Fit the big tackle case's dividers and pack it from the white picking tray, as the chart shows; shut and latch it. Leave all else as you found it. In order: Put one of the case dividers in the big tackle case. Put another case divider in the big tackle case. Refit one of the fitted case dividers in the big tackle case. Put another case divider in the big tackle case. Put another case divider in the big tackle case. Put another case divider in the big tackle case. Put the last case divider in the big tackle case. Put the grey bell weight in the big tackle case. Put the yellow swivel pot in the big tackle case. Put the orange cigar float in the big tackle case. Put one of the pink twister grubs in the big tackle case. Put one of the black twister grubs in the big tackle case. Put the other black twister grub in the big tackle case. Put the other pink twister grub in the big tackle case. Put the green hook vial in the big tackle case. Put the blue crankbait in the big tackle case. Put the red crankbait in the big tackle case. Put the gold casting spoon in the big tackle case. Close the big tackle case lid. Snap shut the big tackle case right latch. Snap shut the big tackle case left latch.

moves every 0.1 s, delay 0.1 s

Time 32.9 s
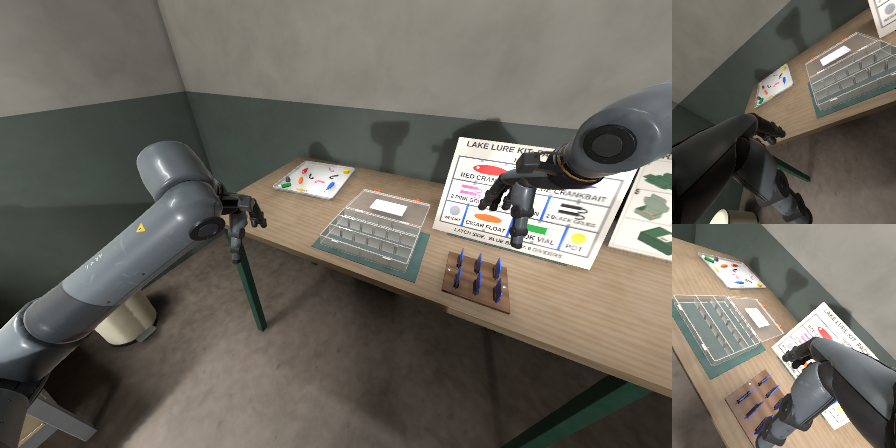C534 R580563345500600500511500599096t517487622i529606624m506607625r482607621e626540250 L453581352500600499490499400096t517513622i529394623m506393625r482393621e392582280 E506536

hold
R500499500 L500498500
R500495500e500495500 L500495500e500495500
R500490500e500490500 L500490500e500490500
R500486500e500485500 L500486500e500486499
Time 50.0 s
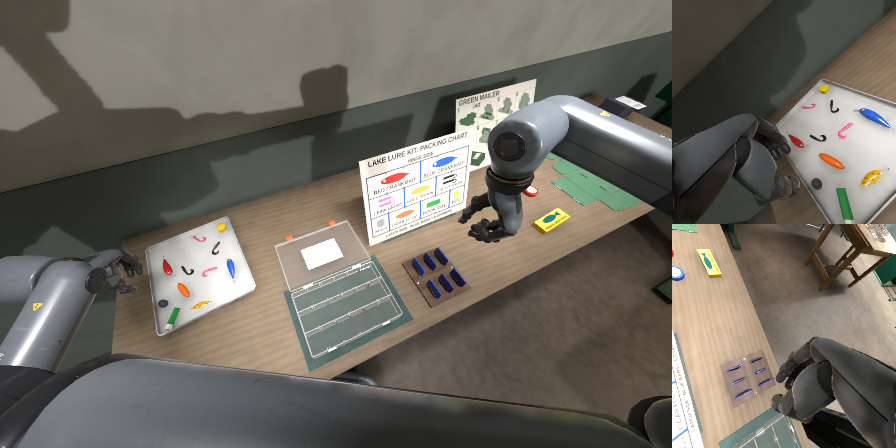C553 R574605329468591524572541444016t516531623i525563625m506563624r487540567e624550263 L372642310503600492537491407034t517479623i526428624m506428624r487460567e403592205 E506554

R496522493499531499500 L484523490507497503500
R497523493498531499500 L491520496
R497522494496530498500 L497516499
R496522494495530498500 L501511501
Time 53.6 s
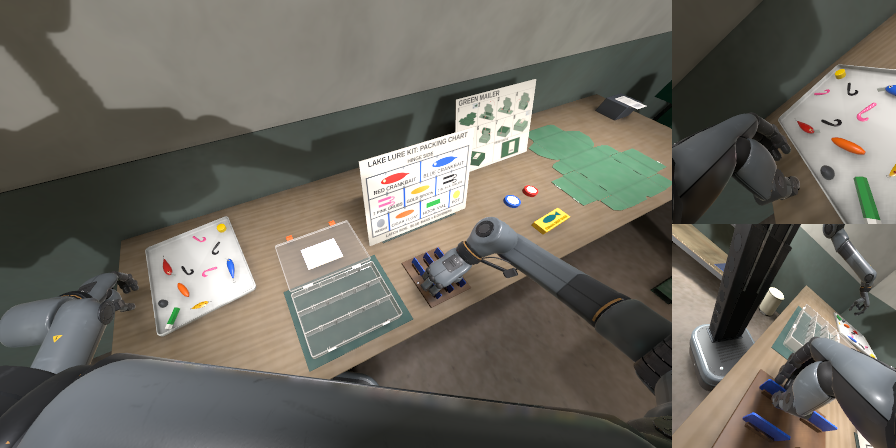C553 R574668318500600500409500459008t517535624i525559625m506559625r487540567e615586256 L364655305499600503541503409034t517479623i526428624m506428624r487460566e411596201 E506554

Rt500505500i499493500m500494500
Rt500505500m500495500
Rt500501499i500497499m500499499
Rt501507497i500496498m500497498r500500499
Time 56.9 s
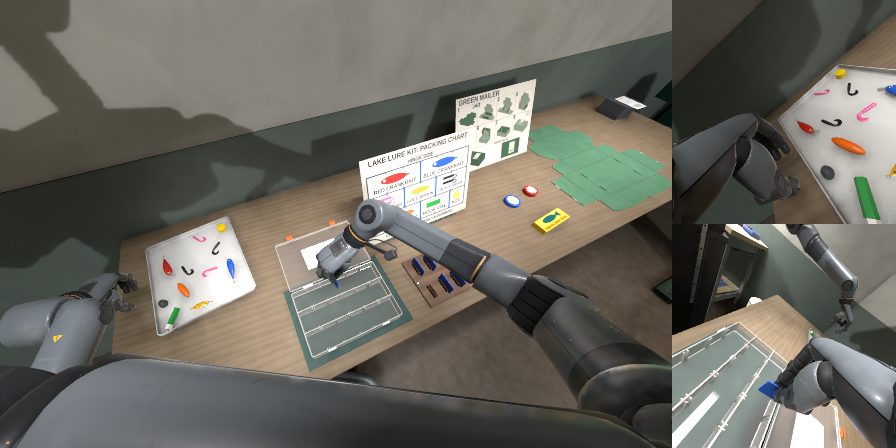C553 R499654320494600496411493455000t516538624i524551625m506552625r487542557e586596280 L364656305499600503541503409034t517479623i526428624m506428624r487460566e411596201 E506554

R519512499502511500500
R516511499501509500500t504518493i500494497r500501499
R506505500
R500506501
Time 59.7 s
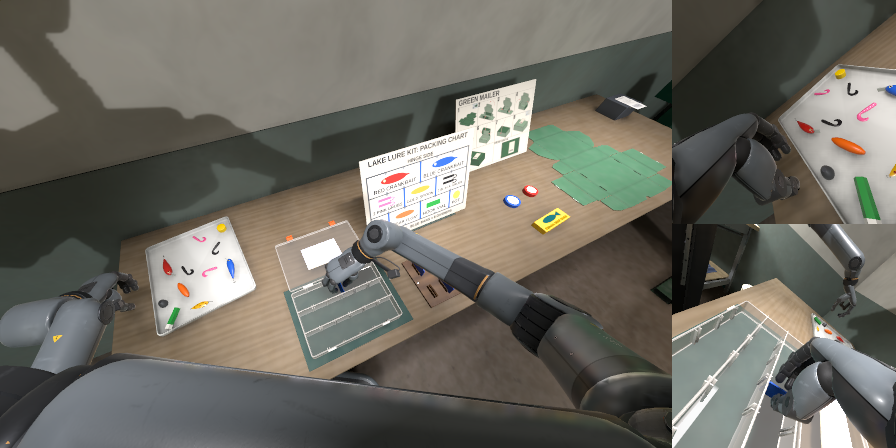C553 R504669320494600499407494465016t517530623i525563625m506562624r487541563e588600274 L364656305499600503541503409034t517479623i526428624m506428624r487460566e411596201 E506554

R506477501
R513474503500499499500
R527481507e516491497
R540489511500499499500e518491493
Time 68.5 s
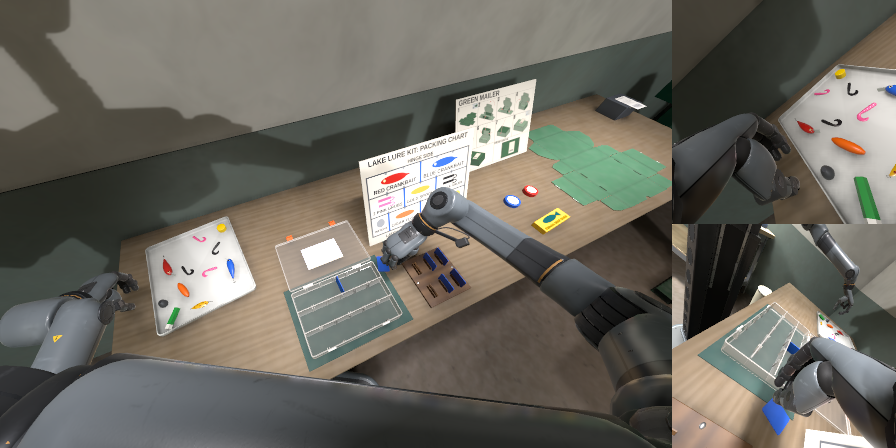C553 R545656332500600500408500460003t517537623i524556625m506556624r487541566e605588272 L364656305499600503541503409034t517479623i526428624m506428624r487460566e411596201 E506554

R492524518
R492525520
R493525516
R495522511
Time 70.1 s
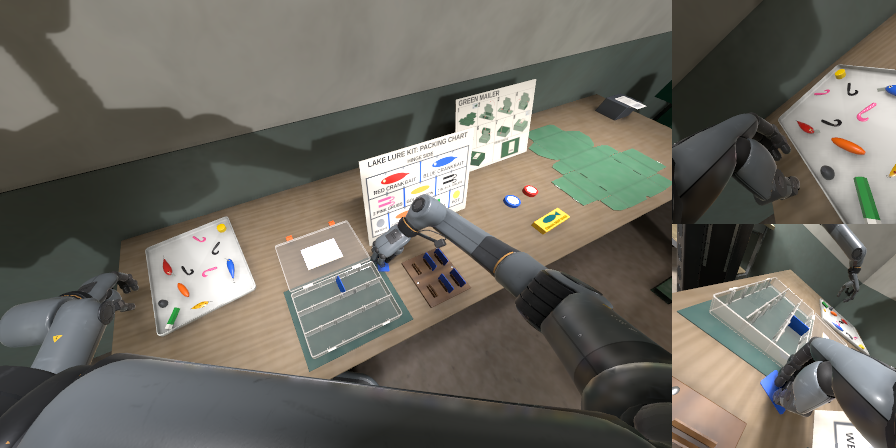C553 R541674342500600500408500460002t517537623i524556625m506556624r487541566e589593281 L364656305499600503541503409034t517479623i526428624m506428624r487460566e411596201 E506554

hold
hold
R499502500
hold
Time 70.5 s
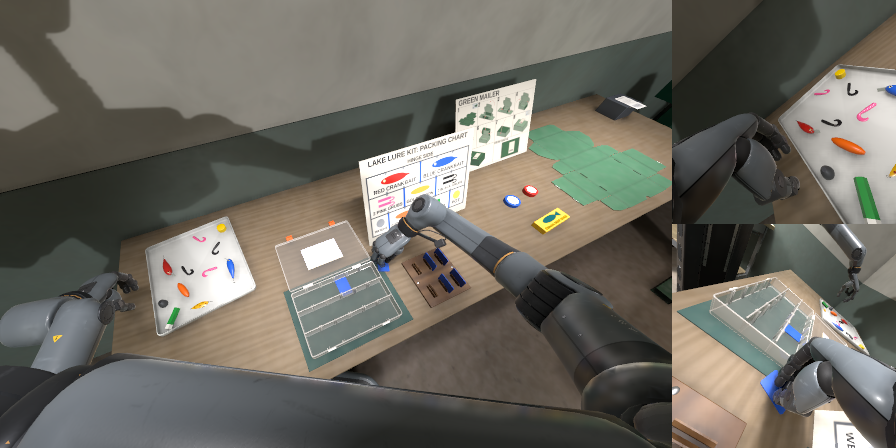C553 R541674342499600500408500460002t517537623i524556625m506556625r487541566e589593281 L364656305498600503541503409034t517479623i526428624m506428624r487460566e411596201 E506554

R499503500i500501500
Rm500502500
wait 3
R500502499i500502501
R500501500
R503501506
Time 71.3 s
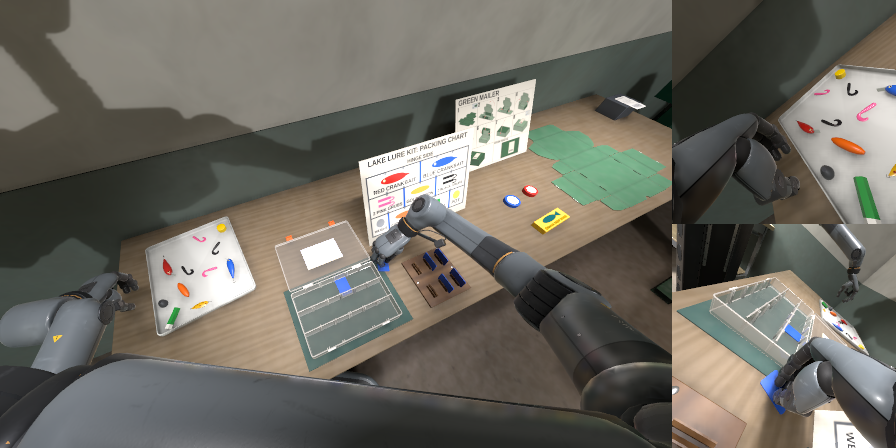C553 R541674343499600500408499460002t517537623i524556624m506556624r487541566e589593282 L364656305498600503541503409034t517479623i526428624m506428624r487460566e411596201 E506554

R507501512
R511502517m500500501
R511502519m500499500
R510501517
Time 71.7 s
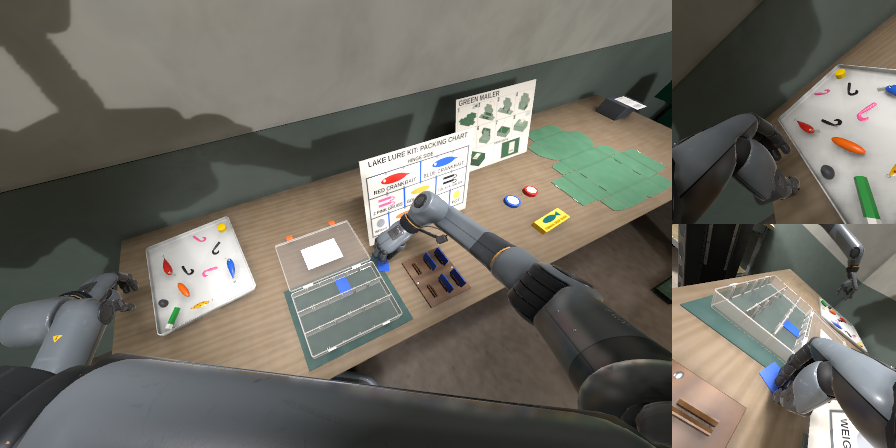C553 R543674347499600500408499460004t517537623i524558625m506558625r487541566e586592285 L364656305499600503541503409034t517479623i526428624m506428624r487460566e411596201 E506554

R508500512
R504496507
R502493502i500499500
R500494500
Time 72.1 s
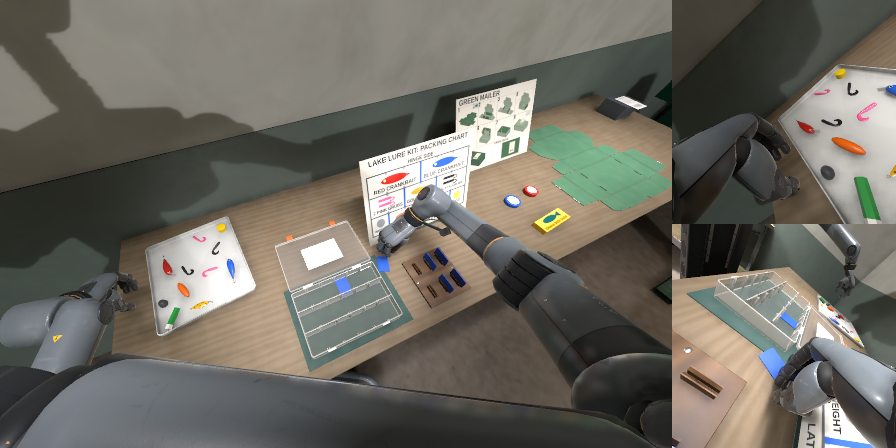C553 R547674352499600500408499460004t517537623i524558625m506557625r487541566e581590289 L364656305499600503541503409034t517479623i526428624m506428624r487460566e411596201 E506554

hold
hold
hold
R496501496
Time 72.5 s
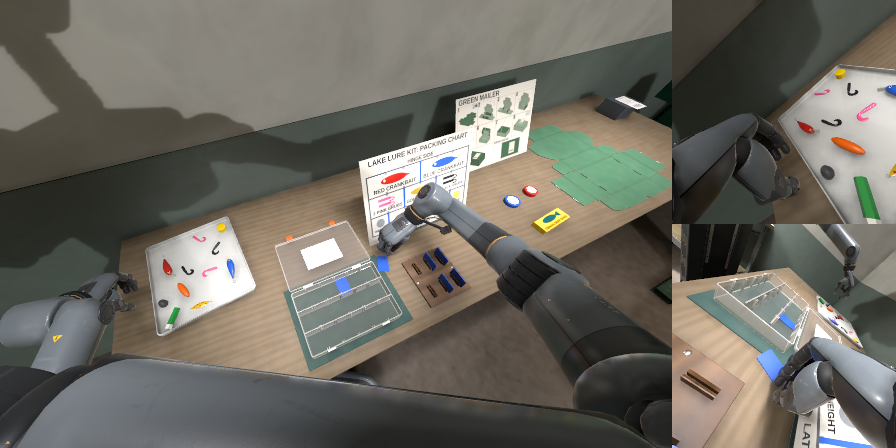C553 R547672352500600500408500460003t517537623i524557625m506557625r487541566e582589289 L364655305499600503541503409034t517479623i526428624m506428624r487460566e411596201 E506554

R493503492
R494506493
R498507497
R499505500
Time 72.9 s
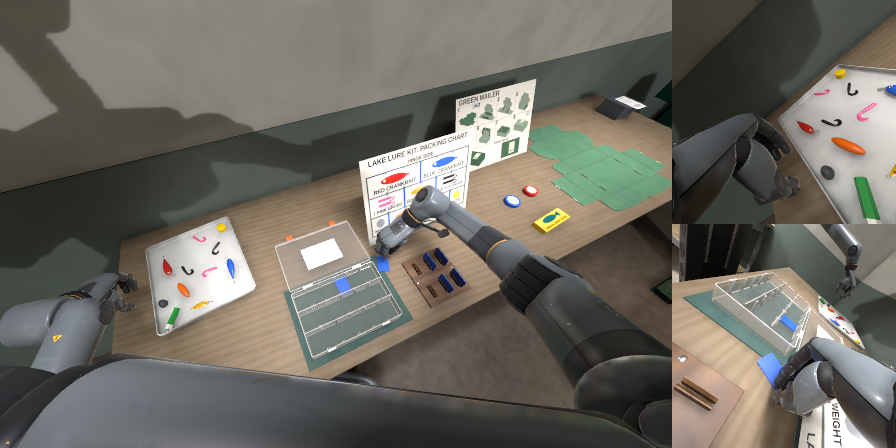C553 R545674350500600500408500460003t517537623i524557625m506557625r487541566e583591287 L364656305499600503541503409034t517479623i526428624m506428624r487460566e411596201 E506554

hold
Ri500501500
hold
Ri500502500
hold
R502501502
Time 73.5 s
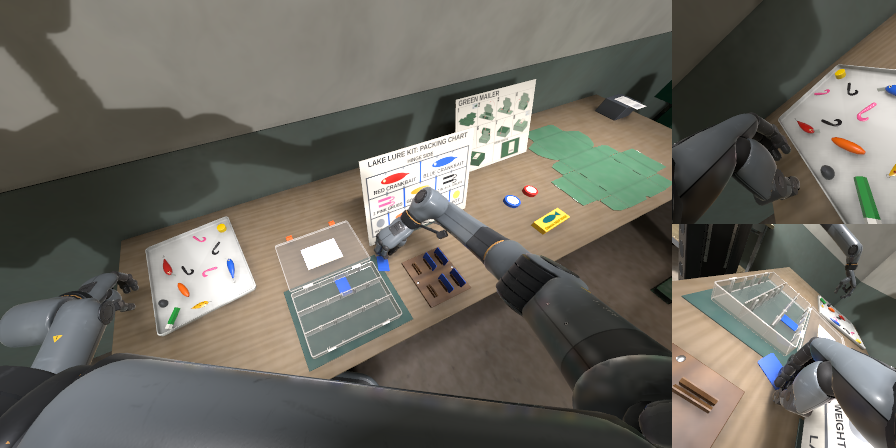C553 R544674350500600500408500460003t517537623i524556624m506557625r487541566e582591288 L364656305499600503541503409034t517479623i526428624m506428624r487460566e411596201 E506554

R505501506i500502501
R509501511
R511501515
R510502514
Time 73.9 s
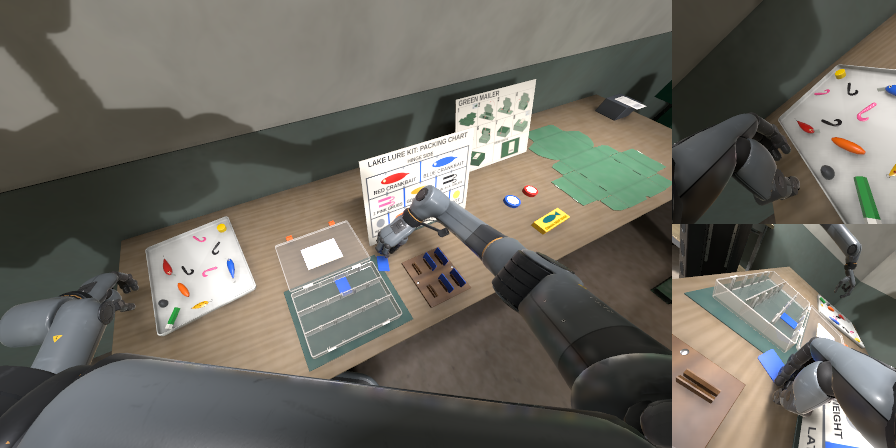C553 R546674352500600500408500460004t517537623i524558625m506557625r487541566e580590290 L364656305499600503541503409034t517479623i526428624m506428624r487460566e411596201 E506554

R506504508498500500500i500499500
R507501508499500500500
R507497508501500499500i500498499e487495505
R505492506e520501496
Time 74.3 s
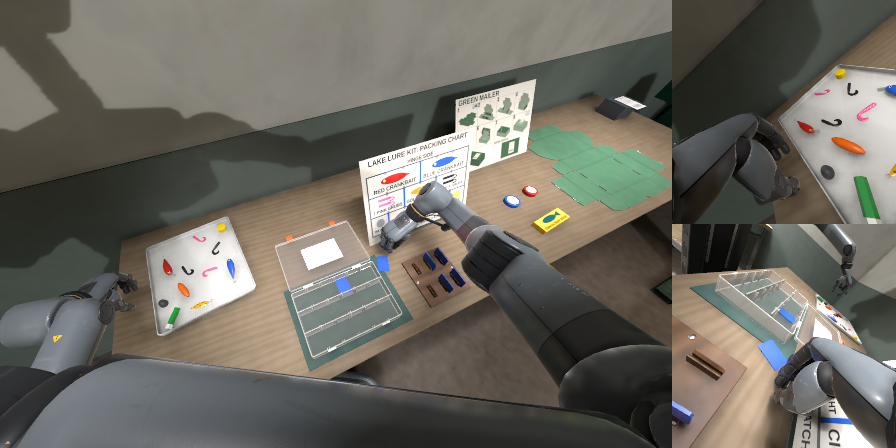C553 R550675357499600499408498460003t517538623i524558625m506557625r487541566e566585297 L364656305498600503541504409034t517479623i526428624m506428624r487460566e411596201 E506554

R504487497e545499489
R504481493e548495487
R503485494501500500500e531497490
hold
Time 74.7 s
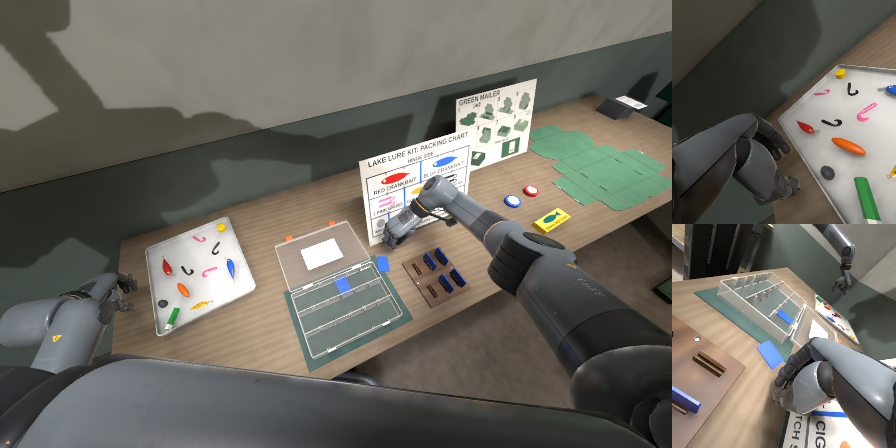C553 R551669357500600500408500460003t517537623i524556624m506557625r487541566e579584294 L364655305498600503541503409034t517479623i526428624m506428624r487460566e411596201 E506554

hold
R499500501
R501498499
R503490490500502500500
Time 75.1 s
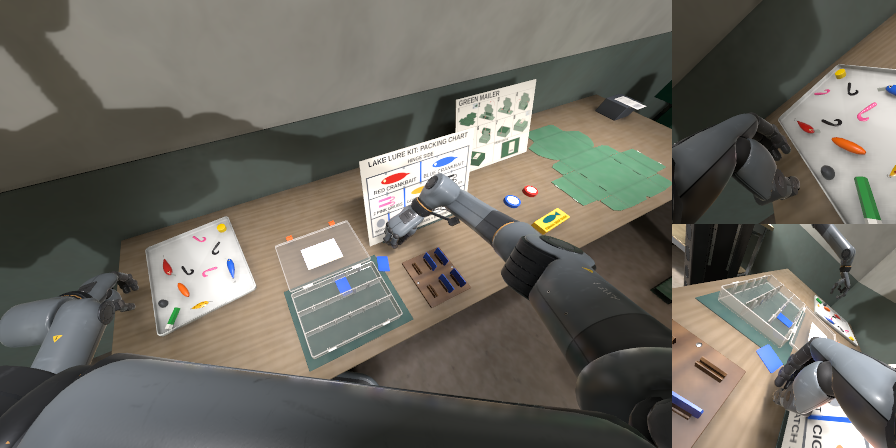C553 R552668356500600500408500460003t517537623i524556624m506557625r487541566e583584292 L365656305499600503541503409034t517479623i526428624m506428624r487460566e412596201 E506554

R503482479500503500500
R500479467500504500500
R495480458500505501500
R491483452499505501500
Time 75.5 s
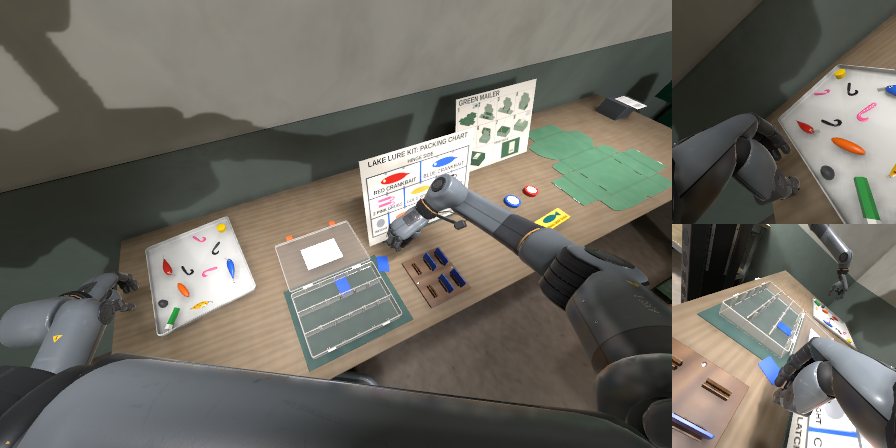C553 R552662348501600501407501464003t517537623i524556624m506557625r487541566e597582285 L364656305499600503541503409034t517479623i526428624m506428624r487460566e411596201 E506554

R488485451499505501500
R488487454499505501500
R489489457499505501500
R490490463499505500500
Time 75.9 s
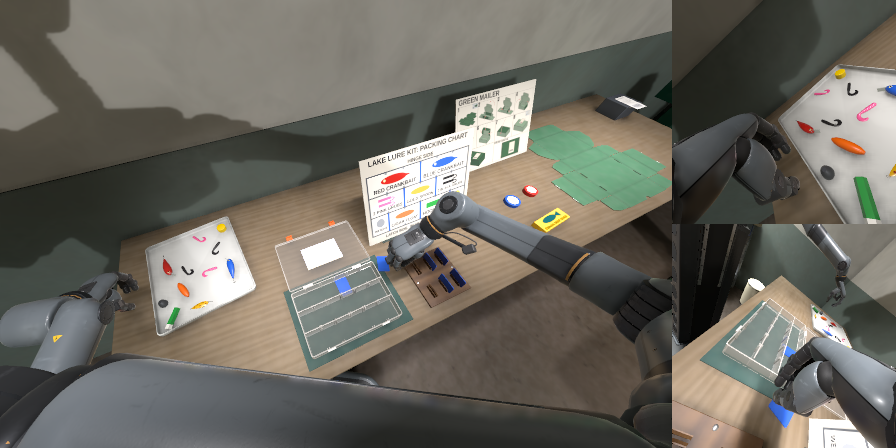C553 R548655328500600501404501471003t517537623i524556624m506557625r487541566e613578270 L364656305499600503541503409034t517479623i526428624m506428624r487460566e411596201 E506554

R492492469
R495495482499502501500
hold
hold
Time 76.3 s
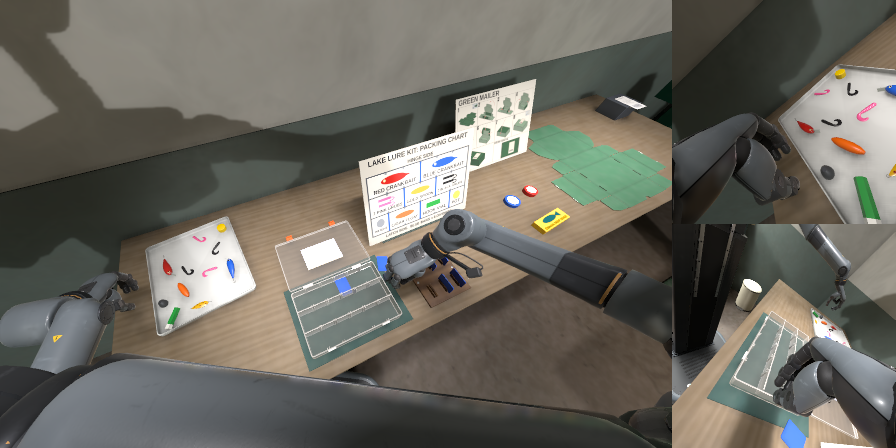C553 R544652316500600500403500476003t517537623i524556624m506557625r487541566e618575262 L364655305499600503541503409034t517479623i526428624m506428624r487460566e411596201 E506554

hold
hold
hold
R499500500
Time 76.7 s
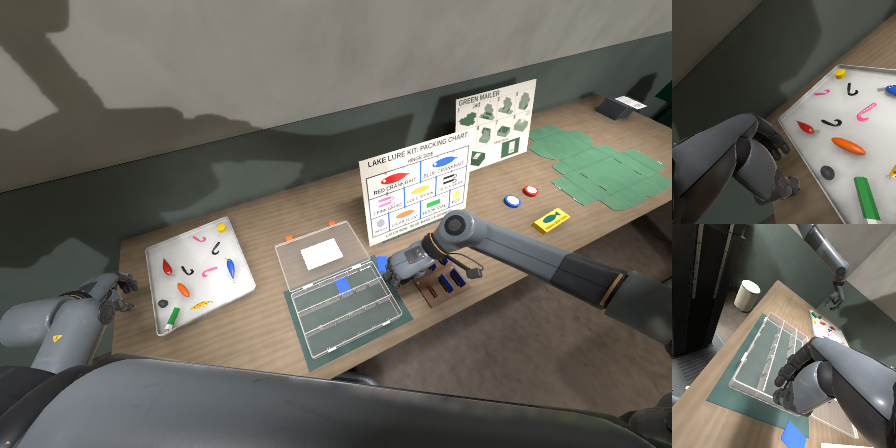C553 R544652316500600500403500476003t517537623i524556624m506557625r487541566e618575262 L364656305499600503541503409034t517479623i526428624m506428624r487460566e411596201 E506554

R495498502502500502500
R487494504504502506500
R478490507505504511500e500503497
R471486510507505514500e500504496
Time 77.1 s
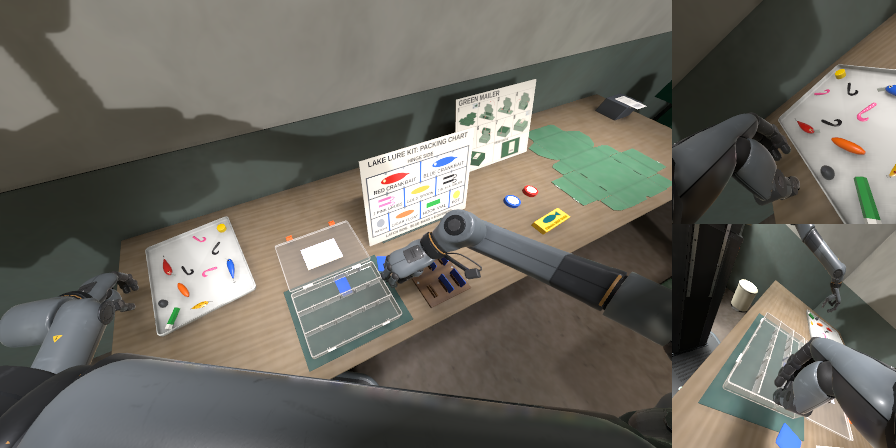C553 R541650317496600503403496477003t517537623i524556624m506557625r487541566e618576261 L364656305499600503541503409034t517479623i526428624m506428624r487460566e411596201 E506554

R466479515510508517500e499507494
R464473519511511520500e499509491
R466468523511515522500e498511489
R471464528512519522500e498513487
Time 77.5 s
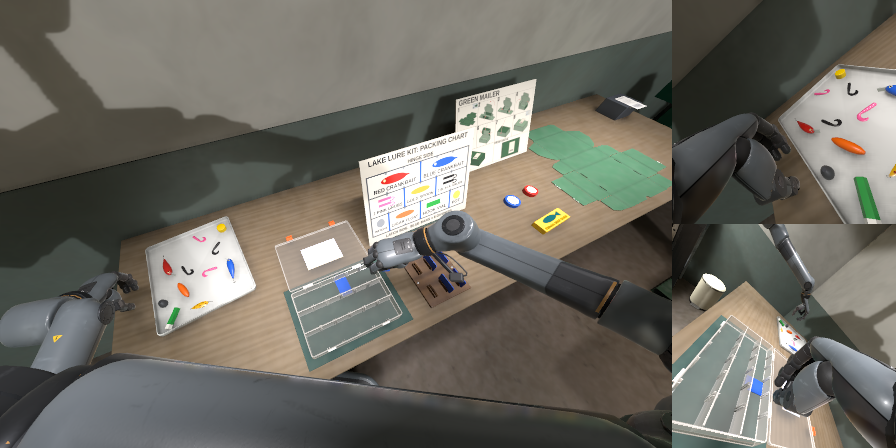C553 R527642323473595517404475487003t517537623i524556624m506557625r487541566e618578259 L364656305499600503541503409034t517479623i526428624m506428624r487460566e411596201 E506554

R478463531511523520500e497515485
R489465534509527518500e497515484
R501471534506530515500e496515482
R513480532501532511500e496515481
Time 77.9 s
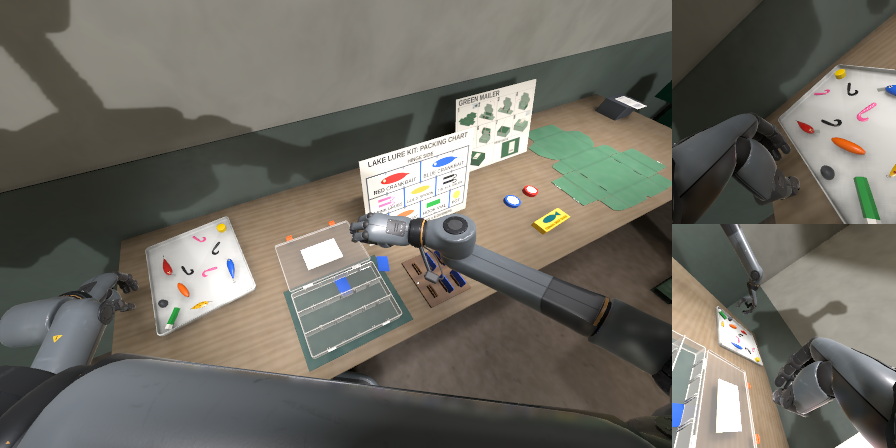C553 R517626337457580542415448511003t517537623i524556624m506557625r487541566e617583254 L364655305499600503541503409034t517479623i526428624m506428624r487460566e411596201 E506554

R522491526497533507500e495515480
R529504517492531503500e494515479
R532516507487528499500e494515478
R531526495482525496500e493514479
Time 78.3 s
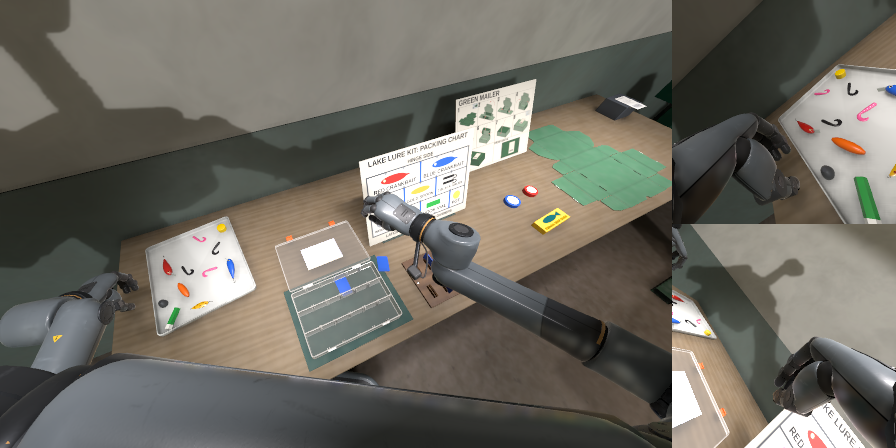C553 R525622349471578556435441548003t517537623i524556624m506557625r487541566e615589247 L364656305499600503541503409034t517479623i526428624m506428624r487460566e411596201 E506554

R528531483479521494500e494512480
R523533473477515492500e494511481
R519533466476510492500e494509483
R513530462476506493500e495507485
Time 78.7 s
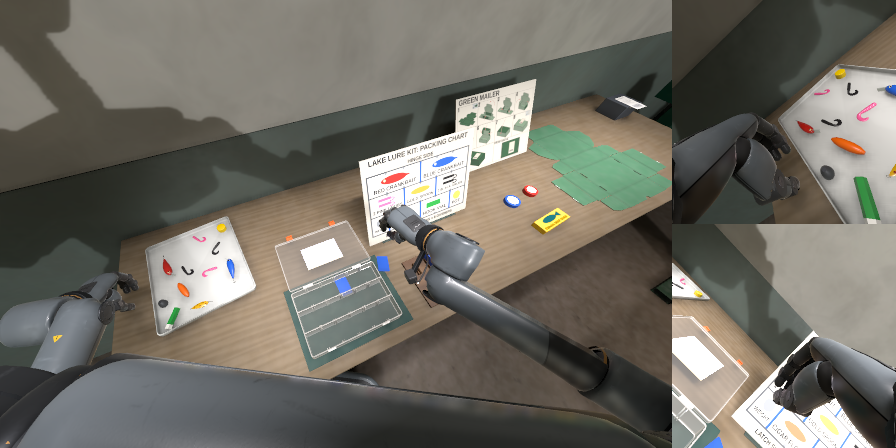C553 R538634342492593536451465580003t517537623i524556624m506557625r487541566e613593239 L364656305499600503541503409034t517479623i526428624m506428624r487460566e411596201 E506554

R509525461478503493500e495506487
R506519462480500494500e496505489
R503514467483499496500e497503491
R501510473487498497500e498502494
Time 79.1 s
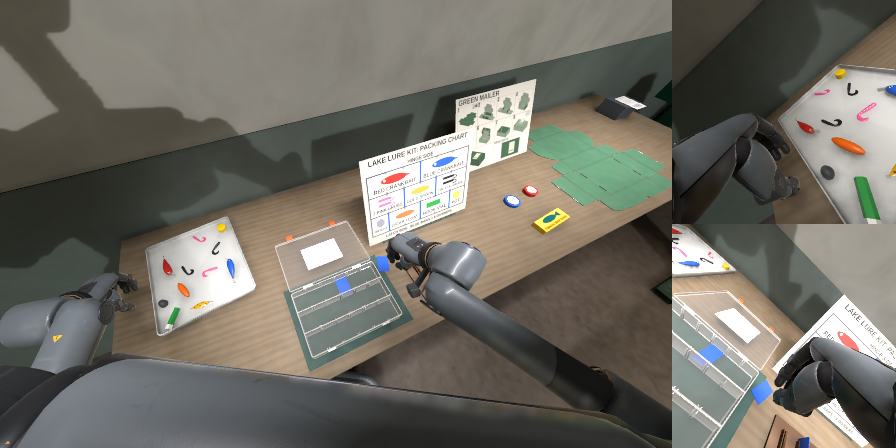C553 R543646325502600505454496589003t517537623i524556624m506557625r487541566e611596232 L364656305499600503541503409034t517479623i526428624m506428624r487460566e411596201 E506554

R501506482492498498500e499501496
R501503491495499499500e499501498
R501501497e499501500
Re500500501
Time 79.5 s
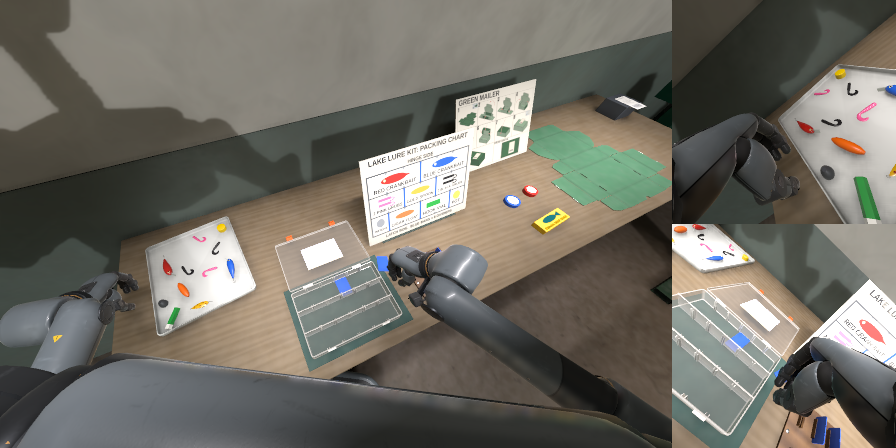C553 R543649316505600491452510587003t517537623i524556624m506557625r487541566e610597230 L364656305499600503541503409034t517479623i526428624m506428624r487460566e411596201 E506554

hold
hold
Rt500499500i500502501m500499500
Rt499491502i501512503m500494495
Rt499474503i502529504m500485480
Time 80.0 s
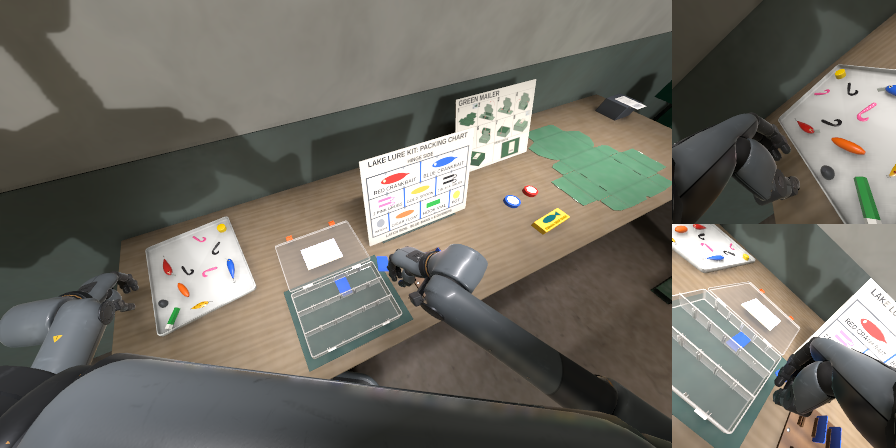C553 R543649316505599491452510587004t517537623i524558625m506557625r487541566e610597230 L364656305499600503541503409034t517479623i526428624m506428624r487460566e411596201 E506554

Rt500460500i504540500m500485462
Rt501461497i504535496m500494459
Rt501473495i502521495m500501474
Rm500502490
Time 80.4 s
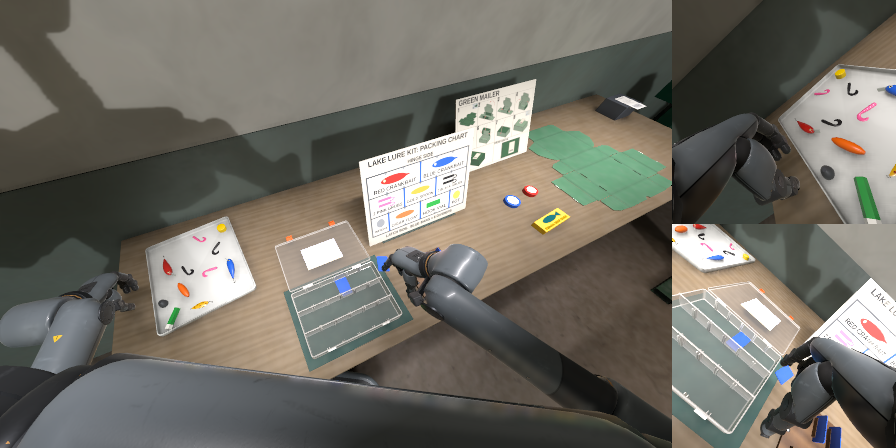C553 R543649316505599491452510587058t517496624i528599626m506542582r487541566e610597230 L364656305499600503541503409034t517479623i526428624m506428624r487460566e411596201 E506554

Rm500501496
hold
hold
hold
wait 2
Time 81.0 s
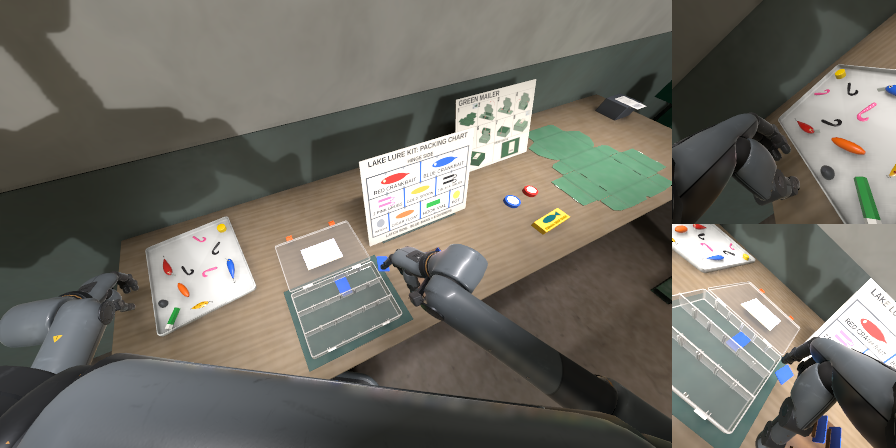C553 R543649316505599491452510587069t517487621i529602625m506543575r487541566e610597230 L364656305499600503541503409034t517479623i526428624m506428624r487460566e411596201 E506554

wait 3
R499506513
R499514526
R499518534
R499519534
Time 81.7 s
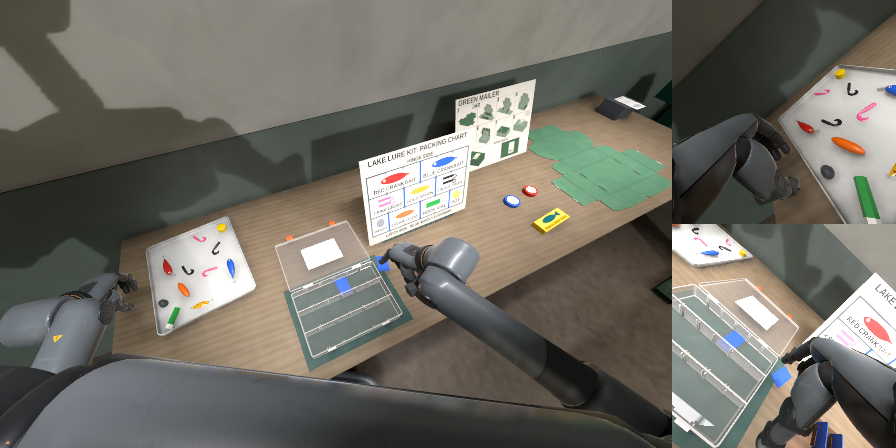C553 R543653323505599491452511587069t517487621i529602625m506543575r487541566e609599235 L364656305498600503541504409034t517479623i526428624m506428624r487460566e411596201 E506554

R498519527
R499519518
R500515509
R500510503
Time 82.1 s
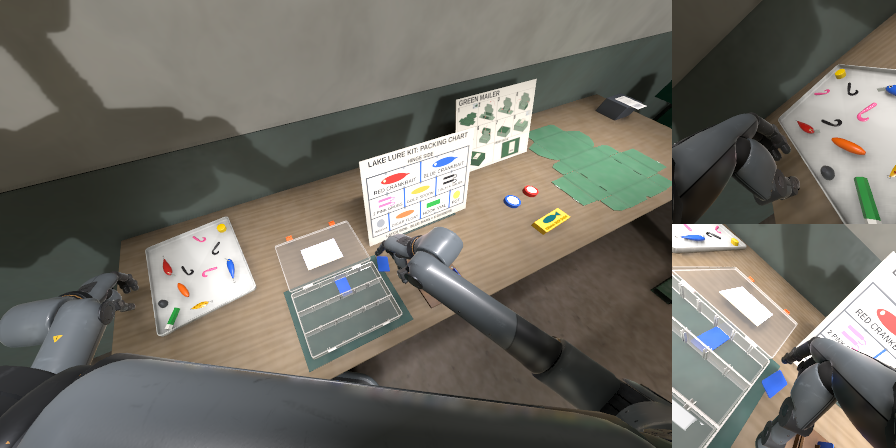C553 R543661333505599490452511587069t517487621i529602625m506543575r487541566e604602243 L364656305499600503541503409034t517479623i526428624m506428624r487460566e411596201 E506554

R500507500
R500505500
R500503500
hold
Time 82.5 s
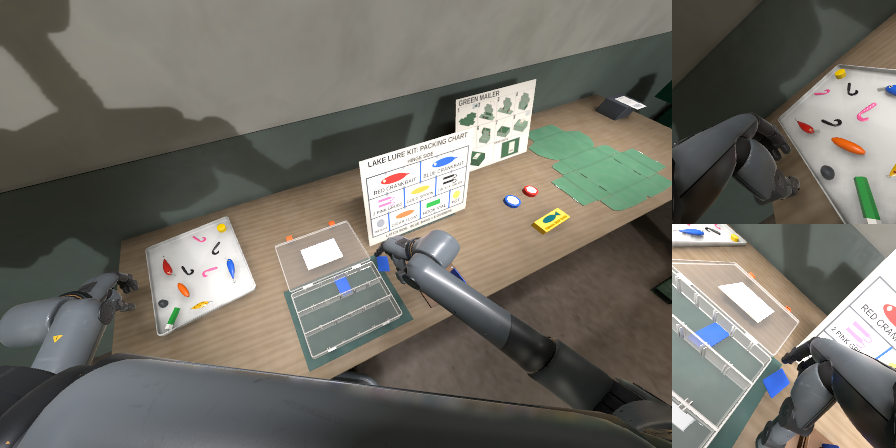C553 R542664334505599491452511587069t517487621i529602625m506543575r487541566e603603244 L364656305499600503541503409034t517479623i526428624m506428624r487460566e411596201 E506554

hold
hold
hold
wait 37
R500508503
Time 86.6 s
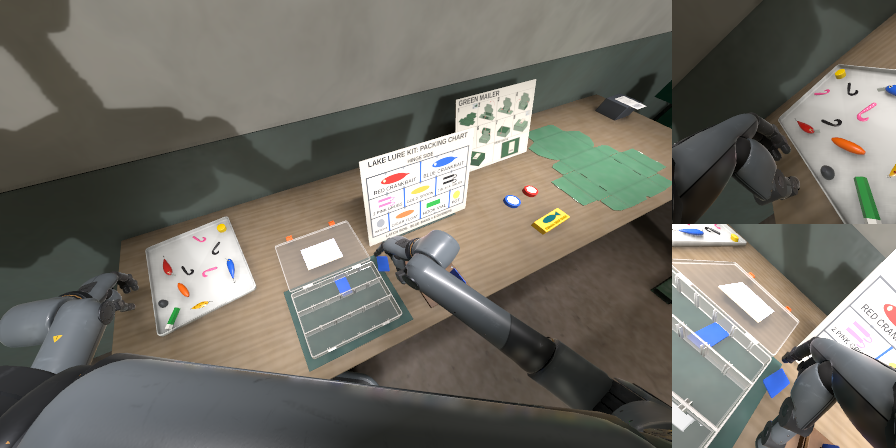C553 R542664334505599491452510587070t517487621i529604624m506543575r487541566e603603244 L364656305499600503541503409034t517479623i526428624m506428624r487460566e411596201 E506554

R499516507
R498519507
R498518504
R500514501
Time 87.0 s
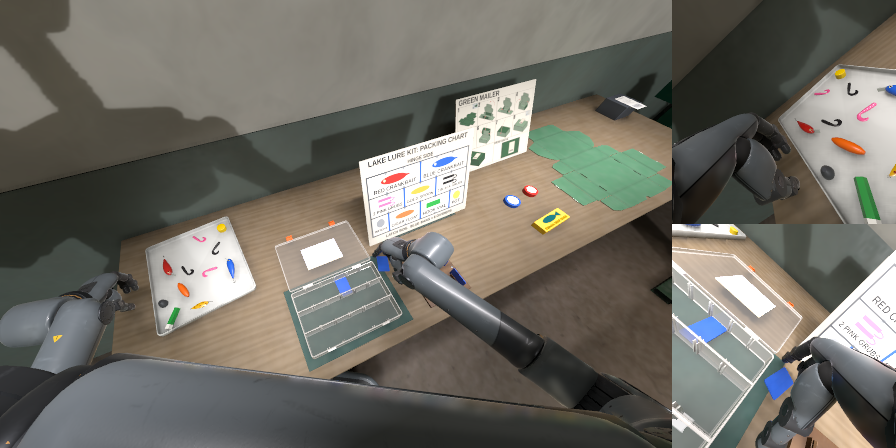C553 R542670336505599491452511587070t517487621i529604624m506543575r487541566e600604245 L364656305499600503541503409034t517479623i526428624m506428624r487460566e411596201 E506554

R500509500
R500505500
hold
R500500500
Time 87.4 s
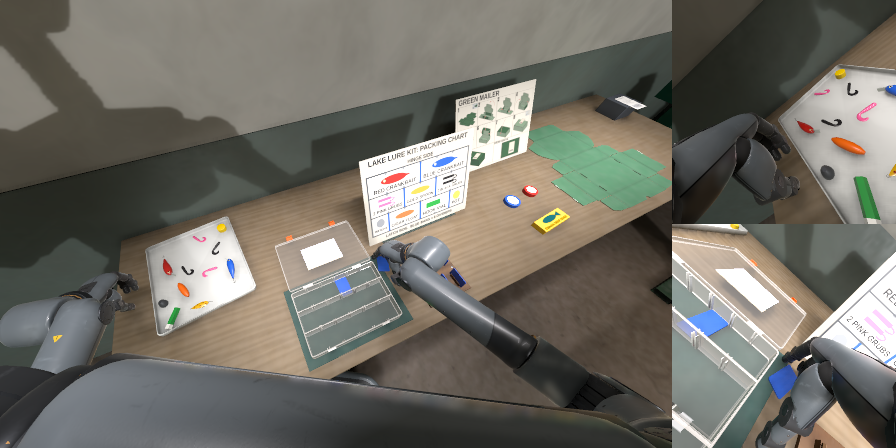C553 R542674336505599491452510587070t517487621i529604624m506543575r487541566e599606246 L364656305499600503541503409034t517479623i526428624m506428624r487460566e411596201 E506554

hold
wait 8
R500501500
R500502500
hold
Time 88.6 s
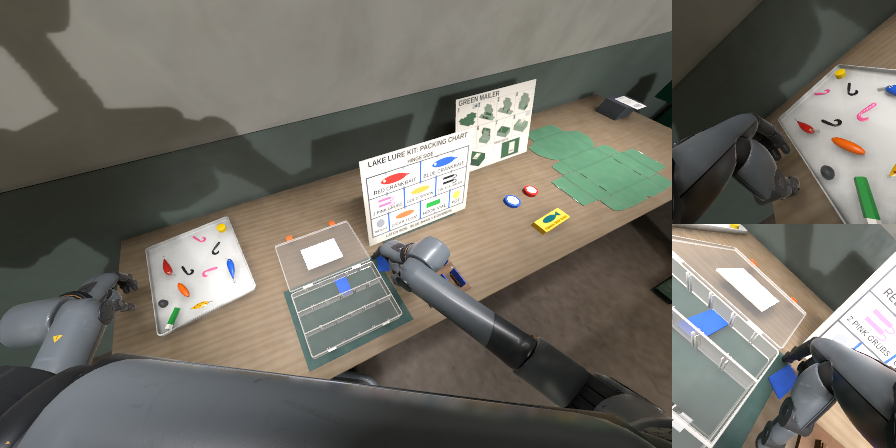C553 R542674336505599491452510587070t517487621i529604624m506543575r487541566e599606246 L364656305499600503541503409034t517479623i526428624m506428624r487460566e411596201 E506554

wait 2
Ri500502499
hold
Ri500503499
hold
Ri500504498
hold
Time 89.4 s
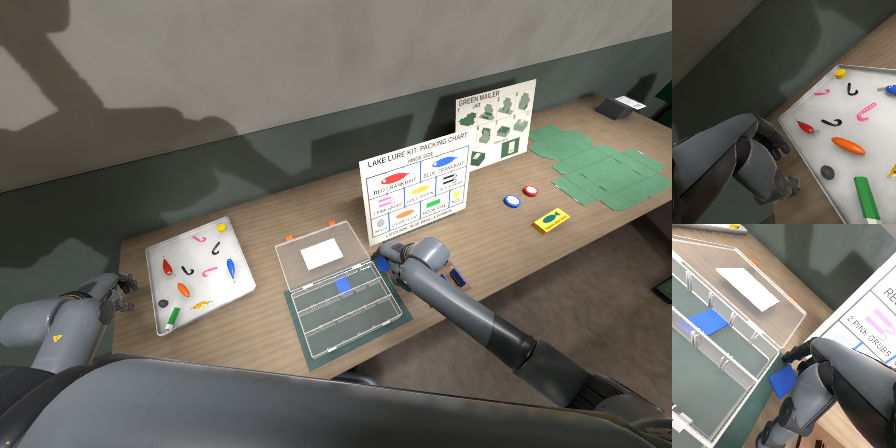C553 R542674336505599491452510587070t517487621i529605624m506543575r487541566e599606246 L364656305499600503541503409034t517479623i526428624m506428624r487460566e411596201 E506554

hold
R500501500
R500502500
Ri500504499
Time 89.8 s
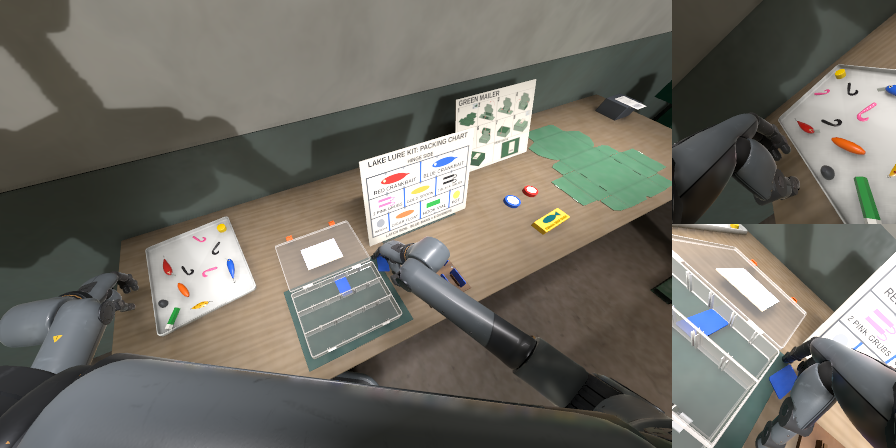C553 R542674336505599491452510587070t517487621i529604624m506543575r487541566e599606246 L364656305499600503541503409034t517479623i526428624m506428624r487460566e411596201 E506554

hold
hold
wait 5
Ri500501500
hold
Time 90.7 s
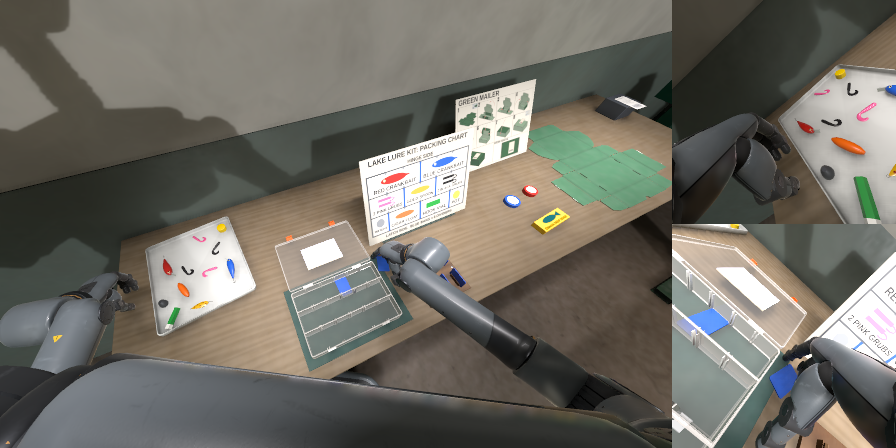C553 R542674336505599491452510587071t517487621i529606623m506543575r487541566e598606246 L364656305499600503541503409034t517479623i526428624m506428624r487460566e411596201 E506554

hold
Ri500501500
hold
R500502500
R500503500
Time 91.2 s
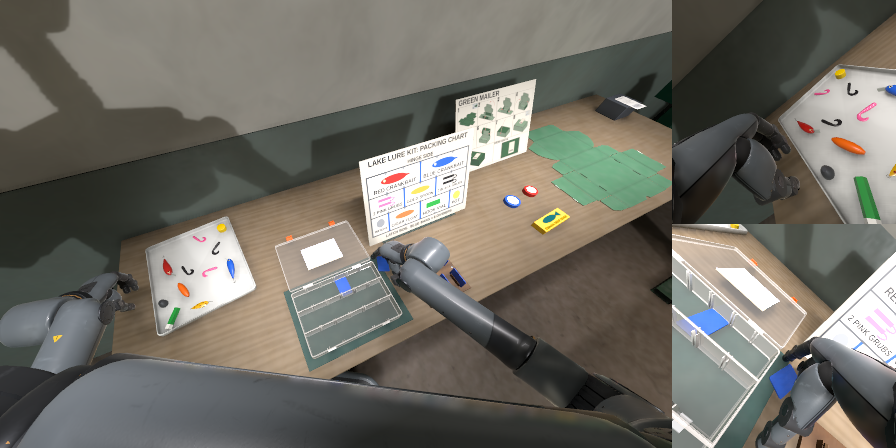C553 R542674336505599491452510587071t517487621i529606623m506543575r487541566e598606246 L364656305499600503541503409034t517479623i526428624m506428624r487460566e411596201 E506554

hold
Ri500501500
Ri500500501
hold
hold
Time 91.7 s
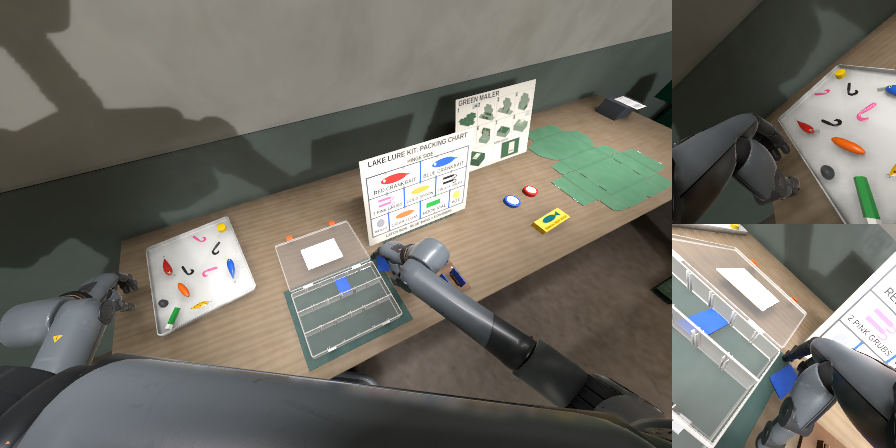C553 R542675337504600492452509587071t517487621i529606623m506543575r487541566e598606246 L364656305499600503541503409034t517479623i526428624m506428624r487460566e411596201 E506554

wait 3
Ri500499500
hold
Ri500497501
R501502500i500496501
R503501501i499494502
R506501502i499492502
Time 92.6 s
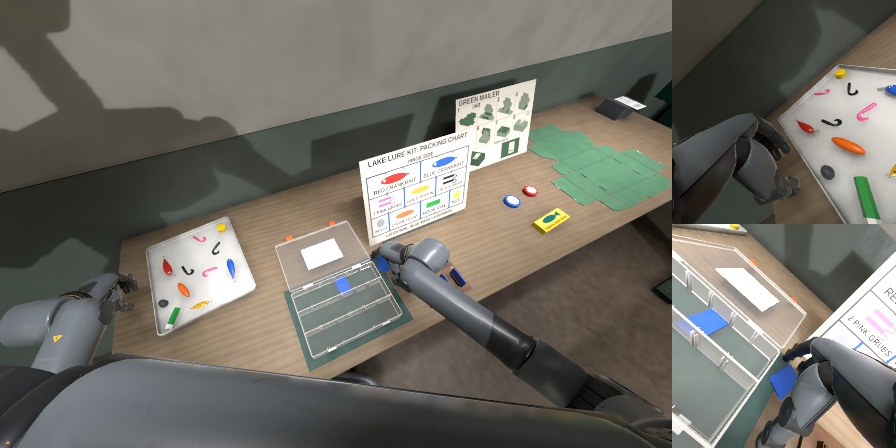C553 R542675337504600492452509587071t517487621i529605623m506543575r487541566e598606246 L364656305499600503541503409034t517479623i526428624m506428624r487460566e411596201 E506554

R510501503i499491503
R512502503i499491503
R513503503i499491502
R513504503i499491502
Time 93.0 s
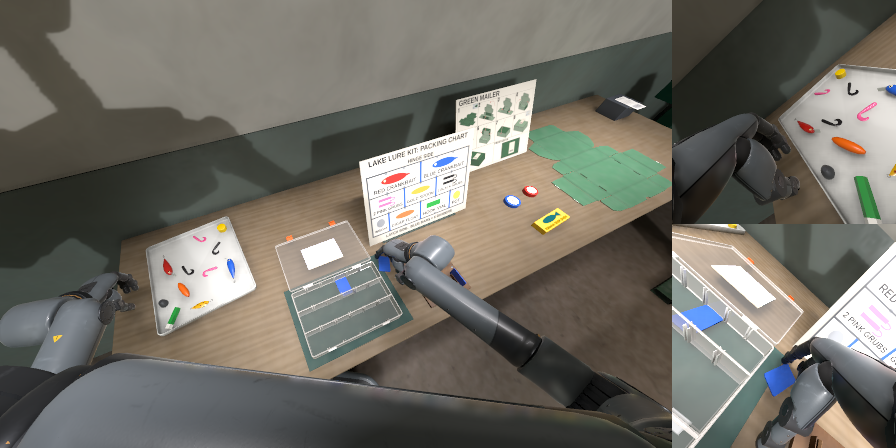C553 R545674338504600492451509587068t517487621i528600625m506543575r487541566e600605246 L364656305499600503541503409034t517479623i526428624m506428624r487460566e411596201 E506554

R514505503
R513503503i500502500
R513503502i500504499
R511502502i500504499
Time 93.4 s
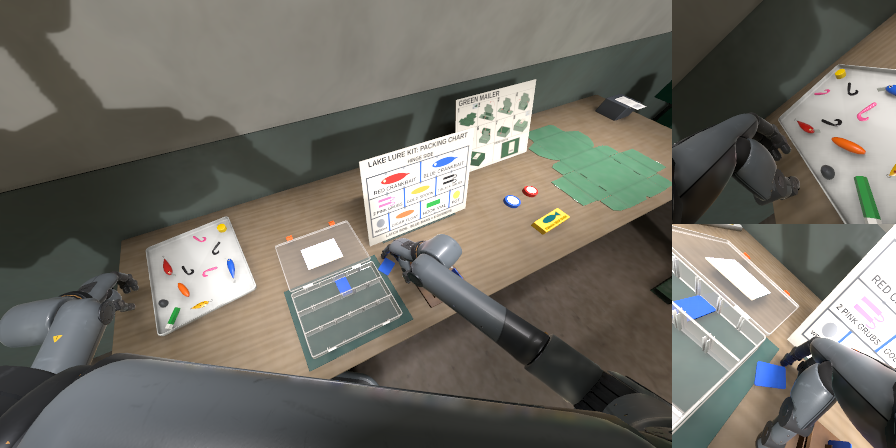C553 R550675339504600492451509587067t517487621i528597626m506543575r487541566e602603246 L364656305499600503541503409034t517479623i526428624m506428624r487460566e411596201 E506554

R506498502i500502499
R500492502
R494484503
R492479504i500504499
